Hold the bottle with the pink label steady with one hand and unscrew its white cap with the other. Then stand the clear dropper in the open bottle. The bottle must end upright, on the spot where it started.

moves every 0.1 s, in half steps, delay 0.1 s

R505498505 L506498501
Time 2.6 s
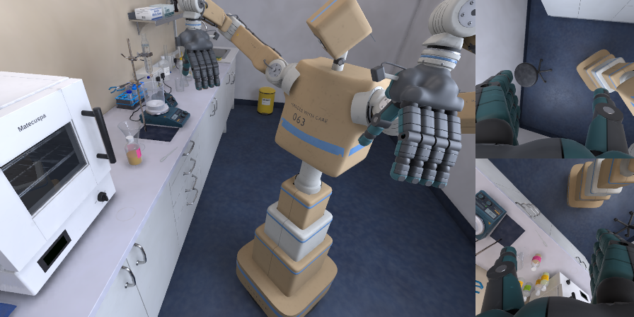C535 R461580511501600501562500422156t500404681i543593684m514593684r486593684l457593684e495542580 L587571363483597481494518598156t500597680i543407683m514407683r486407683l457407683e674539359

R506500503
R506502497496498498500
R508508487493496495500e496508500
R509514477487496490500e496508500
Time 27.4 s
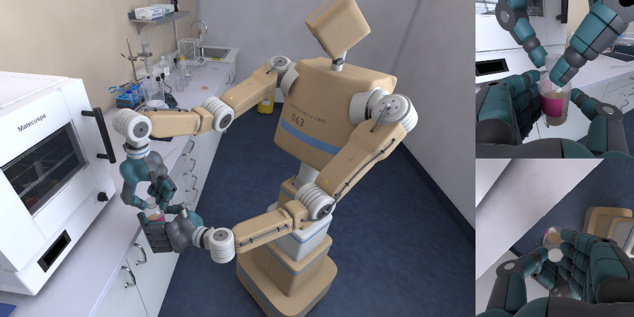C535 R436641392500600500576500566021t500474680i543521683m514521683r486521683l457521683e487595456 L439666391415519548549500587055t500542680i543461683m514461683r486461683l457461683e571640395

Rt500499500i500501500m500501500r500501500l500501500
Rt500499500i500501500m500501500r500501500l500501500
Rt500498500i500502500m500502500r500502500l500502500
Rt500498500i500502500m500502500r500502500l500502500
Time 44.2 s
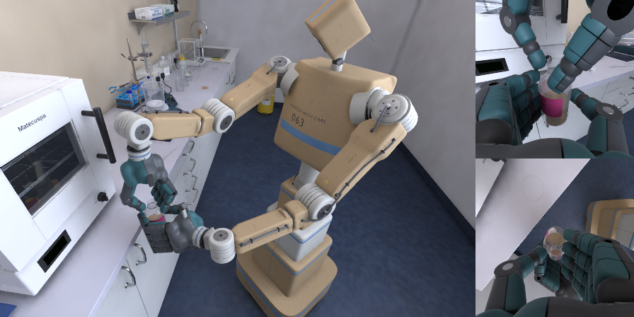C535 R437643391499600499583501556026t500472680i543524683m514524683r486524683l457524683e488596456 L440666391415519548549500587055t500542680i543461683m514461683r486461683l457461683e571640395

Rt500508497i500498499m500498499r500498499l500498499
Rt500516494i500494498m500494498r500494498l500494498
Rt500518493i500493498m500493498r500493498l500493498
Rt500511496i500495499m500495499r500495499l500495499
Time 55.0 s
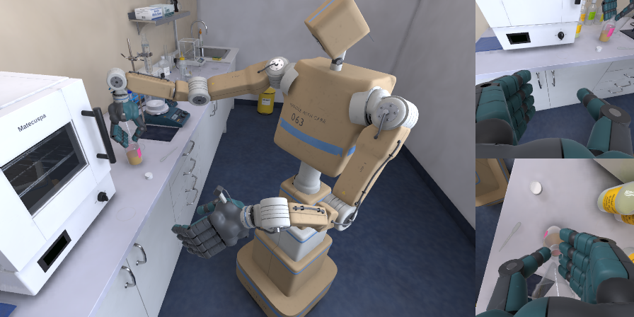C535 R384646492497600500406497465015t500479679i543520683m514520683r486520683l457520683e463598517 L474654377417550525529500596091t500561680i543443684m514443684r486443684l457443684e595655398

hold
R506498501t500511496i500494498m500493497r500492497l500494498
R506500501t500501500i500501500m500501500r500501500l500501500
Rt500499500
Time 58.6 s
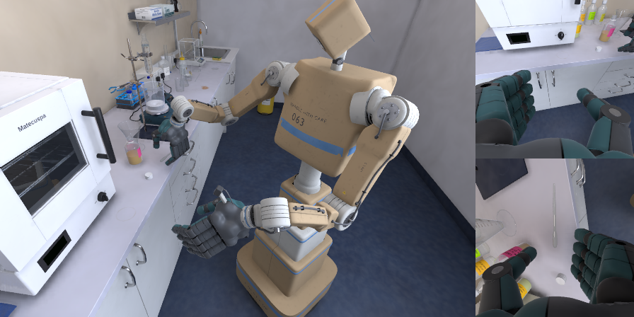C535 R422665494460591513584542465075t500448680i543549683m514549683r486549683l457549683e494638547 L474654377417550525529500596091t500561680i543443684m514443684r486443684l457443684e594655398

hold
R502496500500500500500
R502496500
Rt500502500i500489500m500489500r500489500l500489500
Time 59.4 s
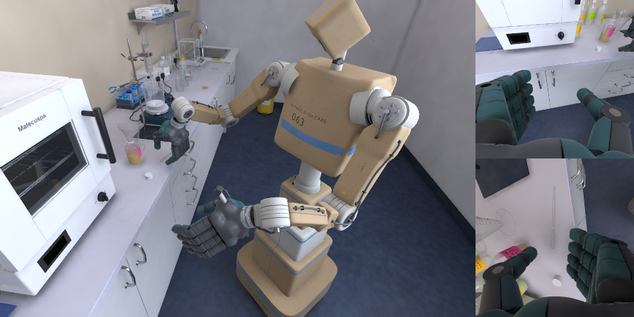C535 R423665494461591514585542468060t500449680i543535683m514535683r486535683l457535683e494640545 L474654377417550525529500596091t500561680i543443684m514443684r486443684l457443684e594655398

Ri500484496m500484496r500484496l500484496
Ri500486496m500486496r500486496l500486496
Ri500486496m500486496r500486496l500486496
Ri500488497m500488497r500488497l500488497
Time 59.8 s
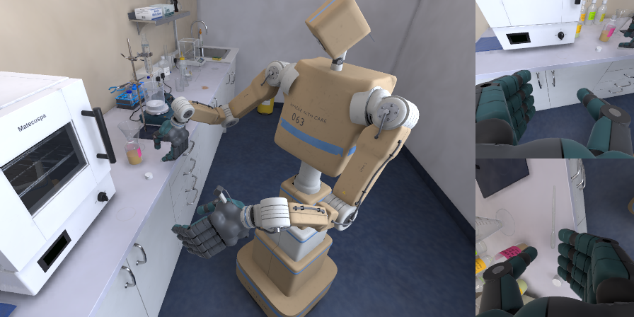C535 R423665494461591514585542468040t500450680i543515678m514515678r486515678l457515678e494639545 L474654377417550525529500596091t500561680i543443684m514443684r486443684l457443684e594655398

Ri500488497m500488497r500488497l500488497
Ri500489496m500489496r500489496l500489496
Ri500489496m500489496r500489496l500489496
hold
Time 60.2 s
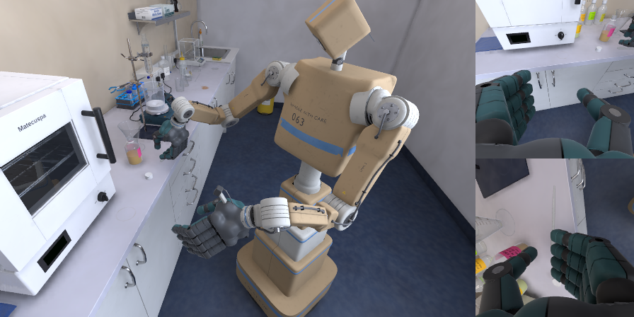C535 R423665494461591514585542468026t500450680i543501674m514501674r486501674l457501674e494639545 L474654377417550525529500596091t500561680i543443684m514443684r486443684l457443684e594655398

hold
hold
R502496500
R500496500
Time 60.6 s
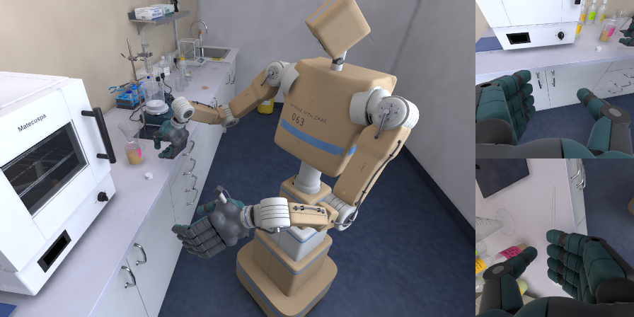C535 R423665494461591514585542468020t500450680i543495672m514495672r486495672l457495672e494639545 L474654377417550525529500596091t500561680i543443684m514443684r486443684l457443684e594655398

hold
hold
hold
R506500501498500504500
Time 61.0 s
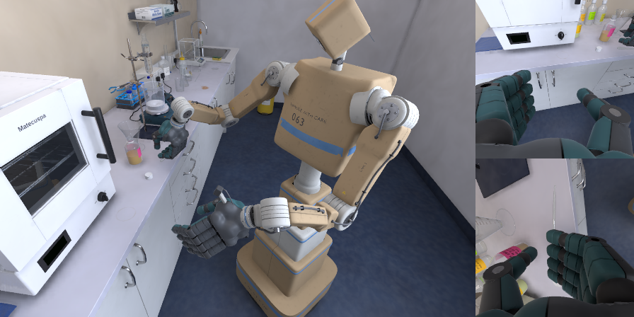C535 R423665494461591514585542468020t500450680i543495672m514495672r486495672l457495672e494639545 L474654377417550525529500596091t500561680i543443684m514443684r486443684l457443684e594655398

R506504501
R504512500498500504500
R500520500
R500526500
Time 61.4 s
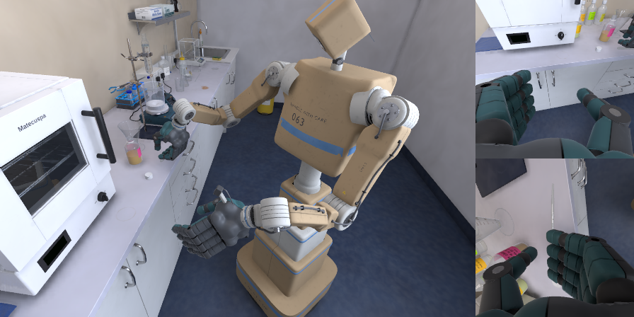C535 R423667494458590512584543467020t500450680i543495672m514495672r486495672l457495672e496641546 L474654377417550525529500596091t500561680i543443684m514443684r486443684l457443684e594655398

R498528500
R500526502502502500500
R500522500
R500514500
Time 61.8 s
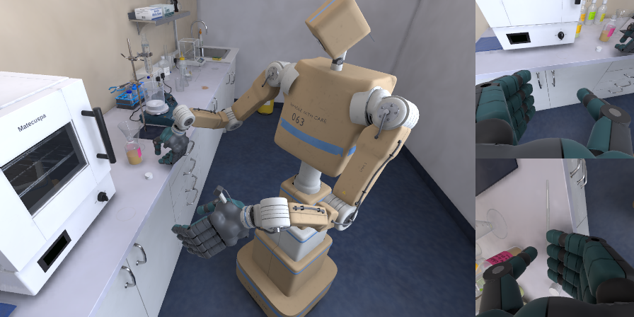C535 R422674494459590513584543467020t500450680i543495672m514495672r486495672l457495672e499644545 L474654377417550525529500596091t500561680i543443684m514443684r486443684l457443684e594655398

R502508500
hold
hold
hold
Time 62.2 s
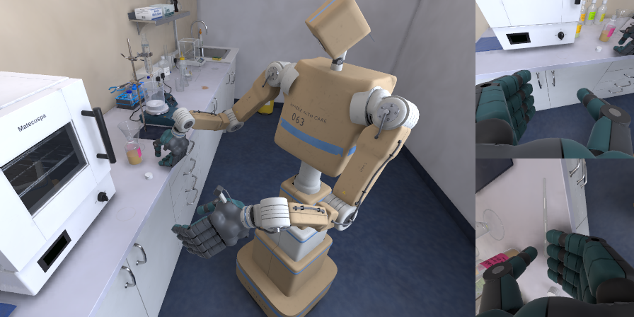C535 R422676494459590513584543467020t500450680i543495672m514495672r486495672l457495672e500645544 L474654377417550525529500596091t500561680i543443684m514443684r486443684l457443684e594655398

hold
hold
R502500500502498498500
R504504500504498497500
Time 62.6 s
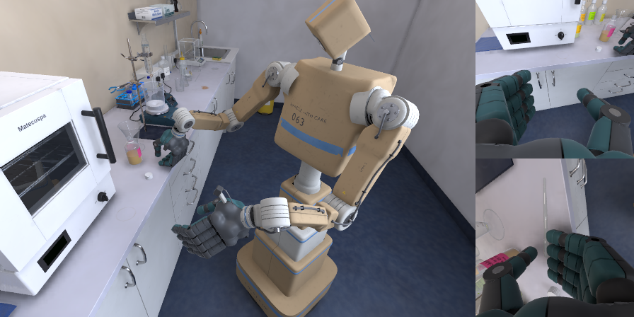C535 R422676494459590514584543467020t500450680i543495672m514495672r486495672l457495672e500645544 L474654377417550525529500596091t500561680i543443684m514443684r486443684l457443684e594655398

R504504500
R504504500
R504506500
R504506500
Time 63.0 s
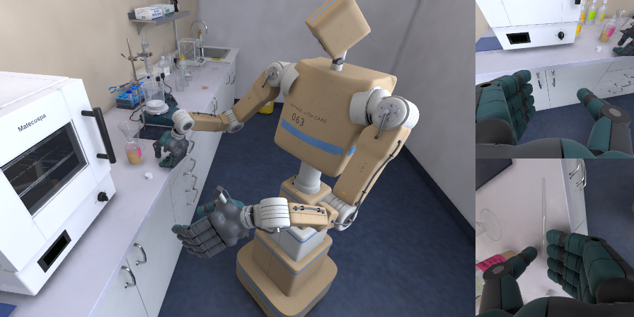C535 R422678494460590515585543468020t500450680i543495672m514495672r486495672l457495672e501646543 L474654377417550525529500596091t500561680i543443684m514443684r486443684l457443684e594655398

R502496500
Ri500501501m500501501r500501501l500501501
hold
hold
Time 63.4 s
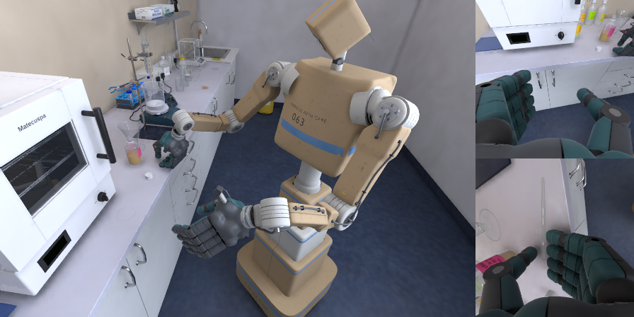C535 R422678494460590515585543468019t500450680i543495672m514495672r486495672l457495672e501646543 L474654377417550525529500596091t500561680i543443684m514443684r486443684l457443684e594655398

Ri500501501m500501501r500501501l500501501
hold
Ri500501501m500501501r500501501l500501501
R504498500
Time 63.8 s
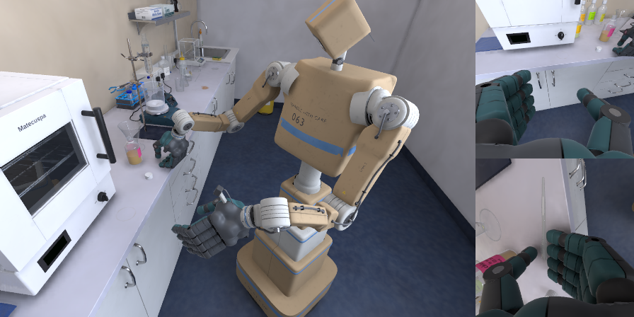C535 R422678494460590515585543468020t500450680i543495672m514495672r486495672l457495672e501646543 L474654377417550525529500596091t500561680i543443684m514443684r486443684l457443684e594655398

R504500500l500501501
hold
Ri500501500m500501500r500501500l500501500
Rl500502500
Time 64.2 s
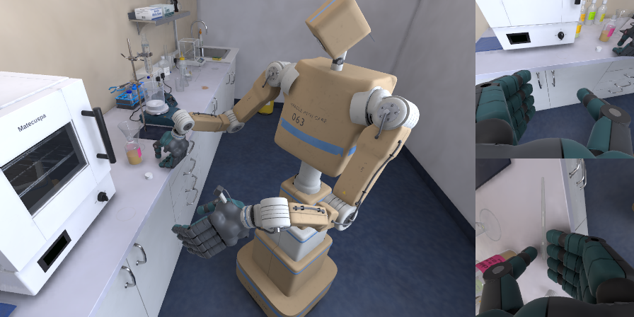C535 R422678494460590515584543468020t500450680i543495672m514495672r486495672l457495672e501646543 L474654377417550525529500596091t500561680i543443684m514443684r486443684l457443684e594655398

Ri500502500m500502500r500502500
hold
Rt500505501i500502501m500502501r500502501l500502501
Rt500503502i500502502m500502502r500502502l500502502
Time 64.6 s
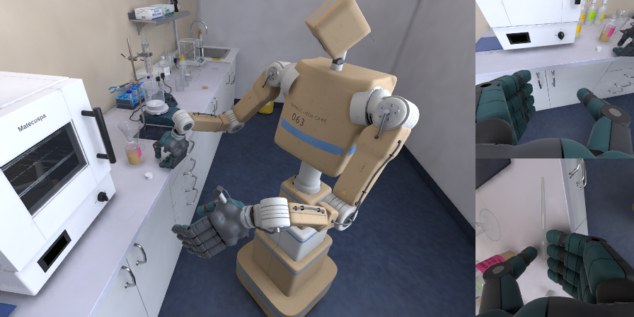C535 R422679494460590515584543468020t500450680i543496671m514496671r486496671l457496671e501646543 L474654377417550525529500596091t500561680i543443684m514443684r486443684l457443684e594655398

Ri500501501m500501501r500501501l500501501
Rt500503502i500500501m500500501r500500501l500500501
Rt500504501i500499501m500499501r500499501l500499501
Rt500505500i500499500m500499500r500499500l500499500
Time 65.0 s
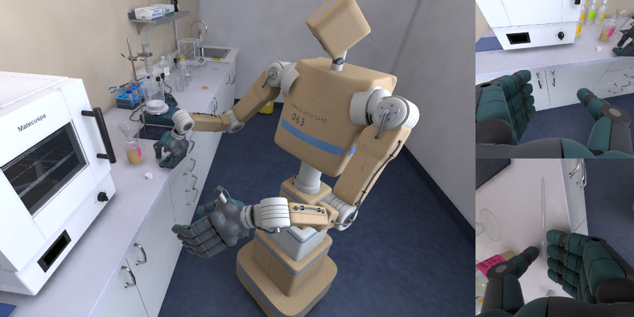C535 R422678494460590515584543468016t500453682i543495672m514495672r486495672l457495672e501646543 L474654377417550525529500596091t500561680i543443684m514443684r486443684l457443684e594655398

R502500500t500505500i500499500m500499500r500499500l500499500
Rt500505500
Rt500505501i500501501m500501501r500501501l500501501
Rt500505500i500503501m500503501r500503501l500503501
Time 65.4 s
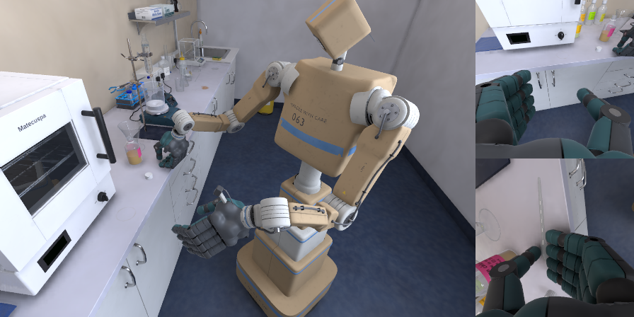C535 R422679494460590515585543468010t500458682i543494672m514494672r486494672l457494672e501646543 L474654377417550525529500596091t500561680i543443684m514443684r486443684l457443684e594655398

Rt500505500
Rt500506500
hold
Rt500505500i500503501m500503501r500503501l500503501
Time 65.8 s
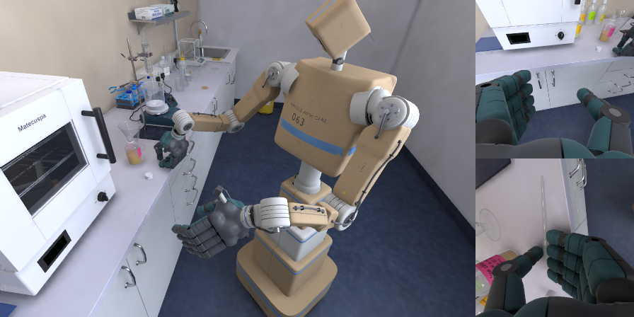C535 R422679494460590515584543468006t500463683i543495672m514495672r486495672l457495672e501646543 L474654377417550525529500596091t500561680i543443684m514443684r486443684l457443684e594655398

Rt500505500
Rt500505500i500502502r500502502l500502502
R504500500500500498500m500501502
Ri500500501m500500501r500500501l500500501
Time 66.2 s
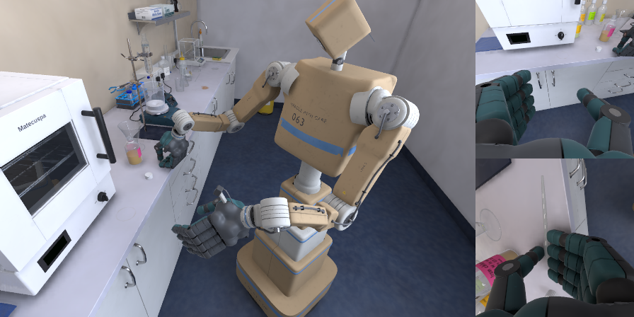C535 R421678494460590515584543468005t500465683i543496672m514496672r486496672l457496672e501646543 L474654377417550525529500596091t500561680i543443684m514443684r486443684l457443684e594655398

Ri500499500m500499500r500499500l500499500
R504500500i500498500m500498500r500498500l500498500
R504494500
R504484500500500502500
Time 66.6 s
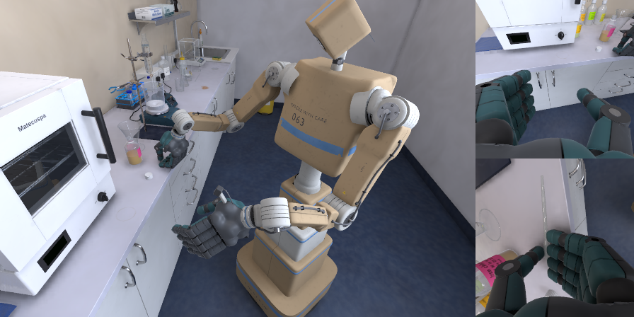C535 R422678494460591515585542468004t500465683i543495672m514495672r486495672l457495672e501646543 L474654377417550525529500596091t500561680i543443684m514443684r486443684l457443684e594655398

R498468500498502504500i500500499m500500499r500500499l500500499
R492452499495506507500i500502500m500502500r500502500l500502500
R480438496488514513500
R468430494480522518500i500501499m500501499r500501499l500501499
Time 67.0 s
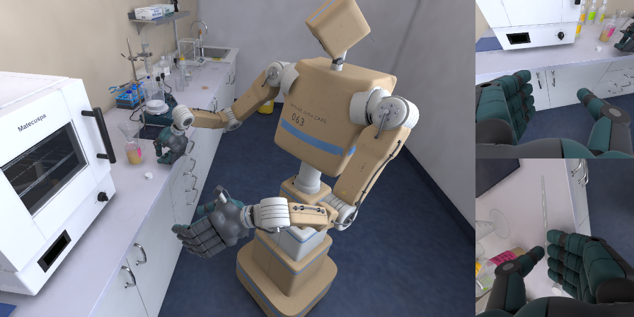C535 R420671494457589513582545464005t500465683i543497673m514497673r486497673l457497673e499643544 L474654377417550525529500596091t500561680i543443684m514443684r486443684l457443684e594655398

R459424493475526521500i500499499m500499499r500499499l500499499
R452422494471530525500i500498498m500497498r500497498l500498498
R448422494466532528500
R449422492466532530500
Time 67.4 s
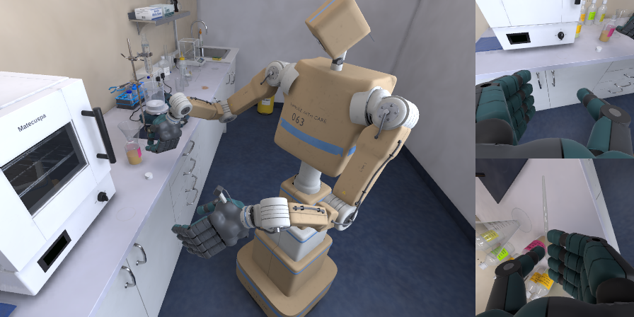C535 R410656492445583506564547439005t500466683i543496672m514496672r486496672l457496672e492635549 L474654377417550525529500596091t500561680i543443684m514443684r486443684l457443684e594655398

R450420494466530528500
R452420494464530528500
R452422496462530528500
R450422496462530528500
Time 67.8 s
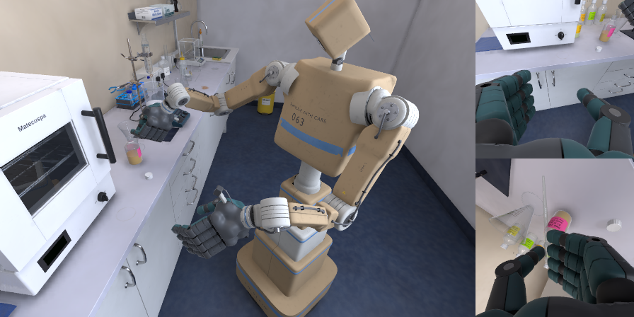C535 R398639491430571500537537415004t500466683i543496671m514496671r486496671l457496671e487628553 L474654377417550525529500596091t500561680i543443684m514443684r486443684l457443684e594655398

R450420498462528528500
R452420498463526526500
R456424499465526526500
R462434499467524522500
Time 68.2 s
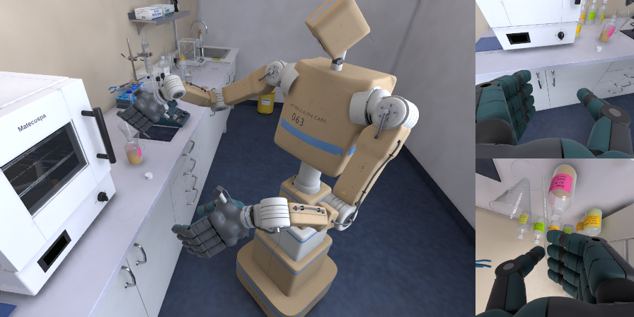C535 R386622490418557498512515402004t500466683i543496671m514496671r486496671l457496671e483622553 L474654377417550525529500596091t500561680i543443684m514443684r486443684l457443684e594655398

R472446499473518519500
R482462500482510514500
R492478501491506509500
hold
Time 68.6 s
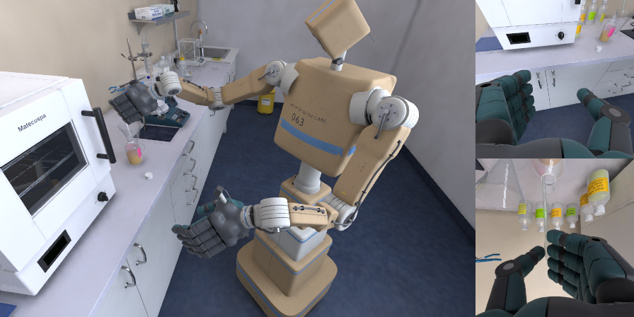C535 R380613490412547499500498400004t500466683i543496671m514496671r486496671l457496671e480620551 L474654377417550525529500596091t500561680i543443684m514443684r486443684l457443684e594655398

hold
hold
hold
R506492499500500504500
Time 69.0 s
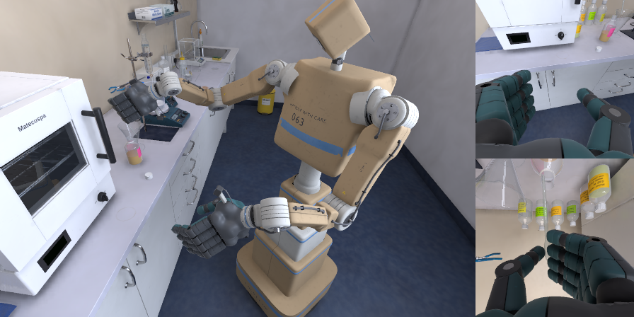C535 R380612490411546500499497400004t500466683i543496671m514496671r486496671l457496671e480620550 L474654377417550525529500596091t500561680i543443684m514443684r486443684l457443684e595655398

R510490499501500510500
R514490498502500520500
R518488498502500529500
R523490497502500532500
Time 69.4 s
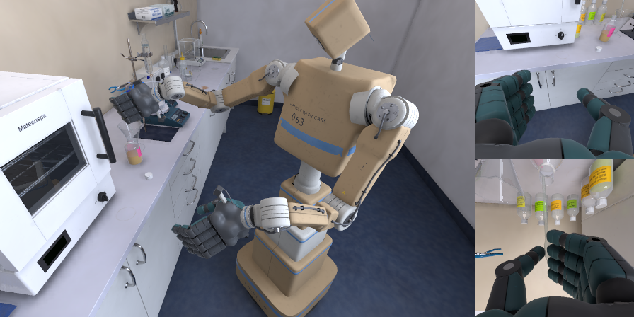C535 R381611489407536500499498400004t500466683i543496671m514496671r486496671l457496671e483623551 L474654377417550525529500596091t500561680i543443684m514443684r486443684l457443684e595655398

R523492497502500534500
R523494497502500532500
R523496497502498531500
R519498496501500524500
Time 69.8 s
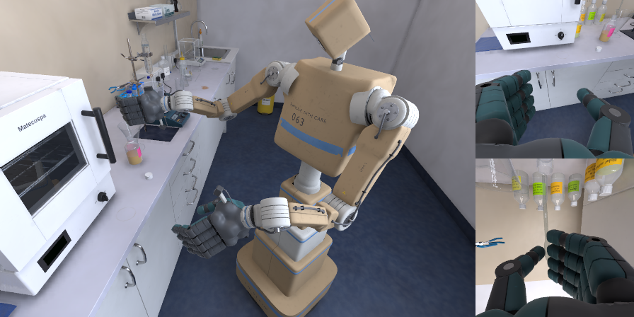C535 R385609489401513500500499400004t500466683i543496671m514496671r486496671l457496671e492634551 L474654377417550525529500596091t500561680i543443684m514443684r486443684l457443684e594655398

R512498498500500518500
hold
hold
R504496500
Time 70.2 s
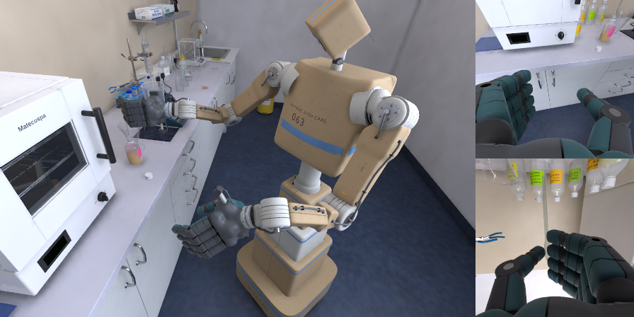C535 R387609488400502499500499400004t500466683i543496671m514496671r486496671l457496671e498640550 L474654377417550525529500596091t500561680i543443684m514443684r486443684l457443684e594655398

hold
hold
hold
R504498500
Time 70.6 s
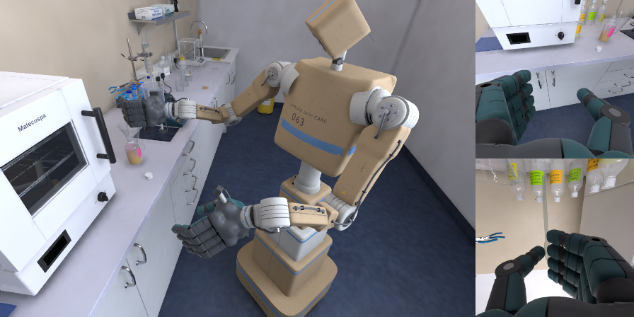C535 R387610488400503499500499400004t500466683i543496671m514496671r486496671l457496671e498640550 L474654377417550525529500596091t500561680i543443684m514443684r486443684l457443684e594655398

R506500501
R506502501
R504502499
R504504499
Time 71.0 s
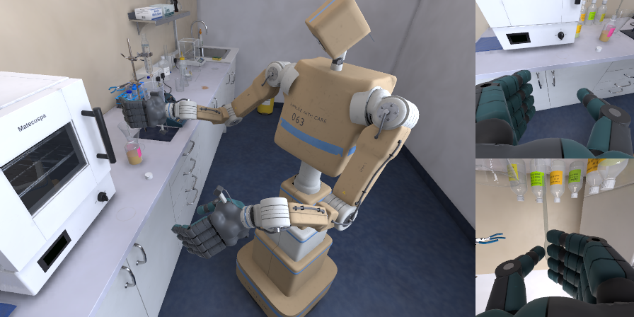C535 R387611488400503499500499400004t500466683i543496671m514496671r486496671l457496671e499641551 L474654377417550525529500596091t500561680i543443684m514443684r486443684l457443684e594655398

R504504500
R504502500
R504502500
R504502500
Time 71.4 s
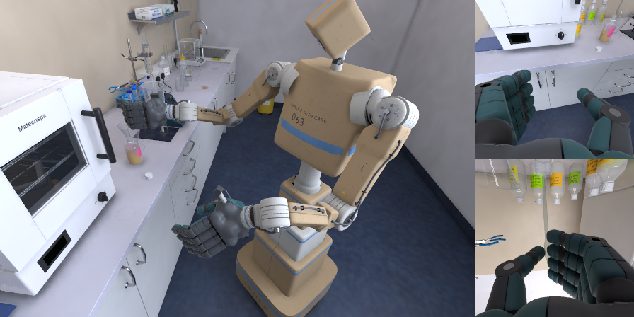C535 R387612488400503499501498400004t500466683i543496671m514496671r486496671l457496671e500642550 L474654377417550525529500596091t500561680i543443684m514443684r486443684l457443684e594655398

R504504500
R504504499
R502504498
R502502500
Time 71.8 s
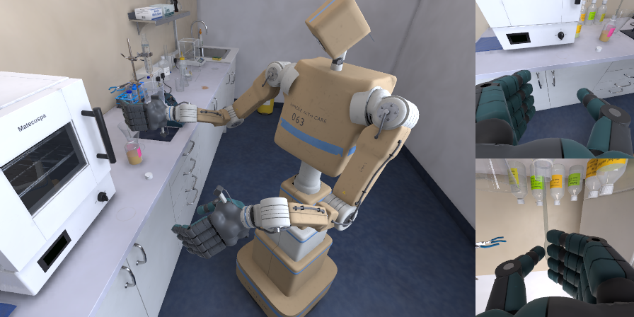C535 R387614488400503500500498400004t500466683i543496671m514496671r486496671l457496671e501643550 L474654377417550525529500596091t500561680i543443684m514443684r486443684l457443684e594655398

R504502500
R504502500
R504498500
hold
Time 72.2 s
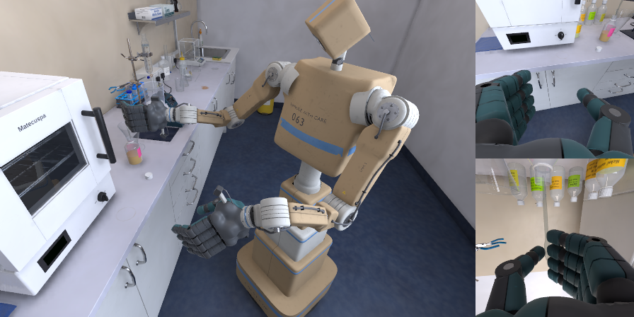C535 R387615488400503500500498400004t500466683i543496671m514496671r486496671l457496671e501643549 L474654377417550525529500596091t500561680i543443684m514443684r486443684l457443684e594655398

hold
hold
R504500500
R502508500
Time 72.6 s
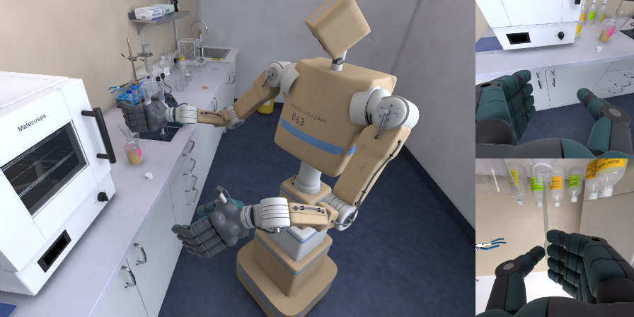C535 R387615488400503499500498400004t500466683i543496671m514496671r486496671l457496671e501643549 L474654377417550525529500596091t500561680i543443684m514443684r486443684l457443684e594655398

R502518500
R502528500
R504536500
R504538500
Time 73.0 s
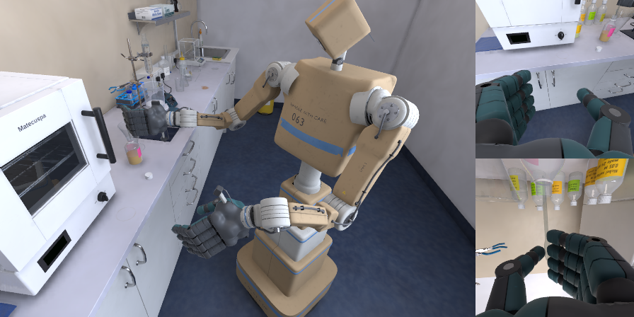C535 R387621489400503500500498400004t500466683i543496671m514496671r486496671l457496671e504645549 L474654377417550525529500596091t500561680i543443684m514443684r486443684l457443684e594655398

R504538499
R504536499
R504528499
R504516500
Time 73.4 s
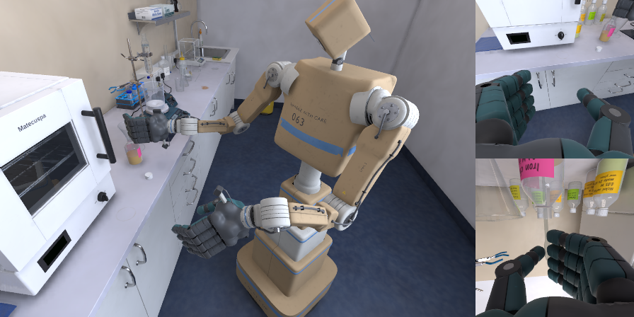C535 R387630488400502500500498400004t500466683i543496671m514496671r486496671l457496671e508649547 L474654377417550525529500596091t500561680i543443684m514443684r486443684l457443684e594655398

R504506500
hold
hold
hold
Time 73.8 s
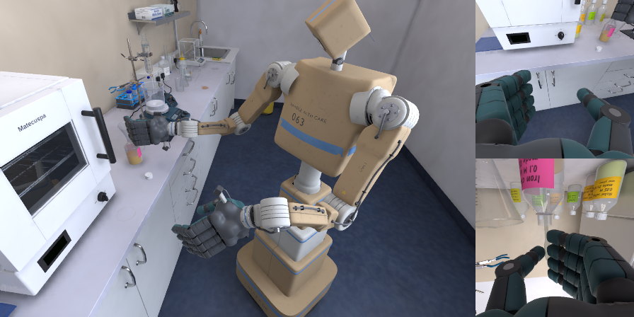C535 R387632488400502500500498400004t500466683i543496671m514496671r486496671l457496671e510650546 L474654377417550525529500596091t500561680i543443684m514443684r486443684l457443684e594655398

R504492500t500501499i500499500m500499500r500499500l500499500
Rt500501500i500501500m500501500r500501500l500501500
Rt500499500
R502492498t500498500i500502500m500502500r500502500l500502500
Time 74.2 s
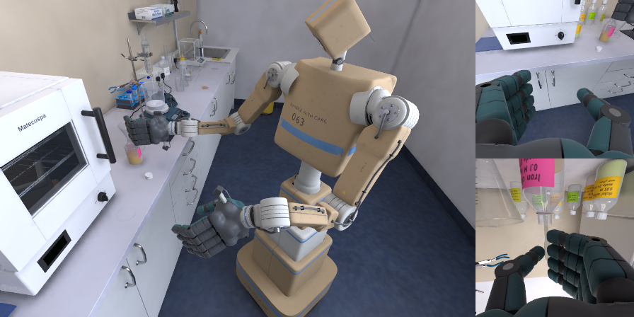C535 R387631489400503500500498400005t500465683i543496672m514496672r486496672l457496672e510650546 L474654377417550525529500596091t500561680i543443684m514443684r486443684l457443684e594655398

Ri500502500m500502500r500502500l500502500
R504492500t500497500i500503501m500503501r500503501l500503501
R508490499t500495498i500518506m500518506r500518506l500518506
R514484498500500498500t500492498i500523509m500523509r500523509l500523509
